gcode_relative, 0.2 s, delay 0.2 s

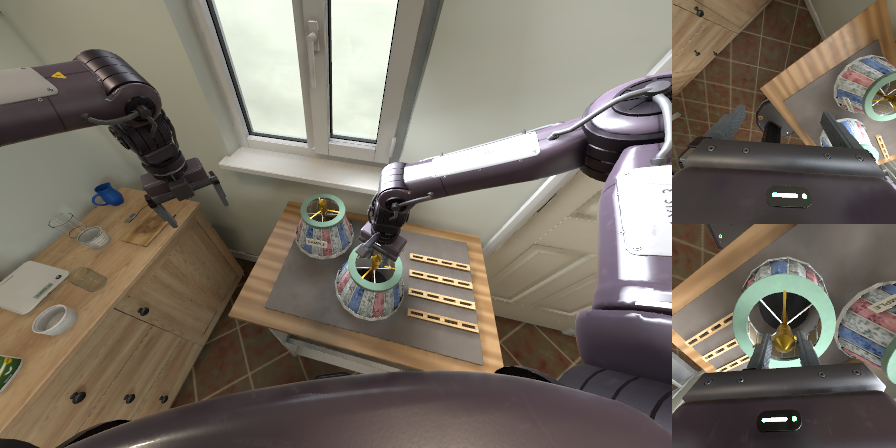R 445 -163 234, 0 0 -100, 70 71 0, 35. L 533 282 400, 0 0 -100, 49 -87 0, 110. Base. Camera 133 -8 806, 62 -7 -78, -11 -99 0

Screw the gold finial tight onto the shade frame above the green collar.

T1 G91 G1 X0.8 Y0.1 Z-0.6 A0.1 B-0.1 C0.3 S0.4
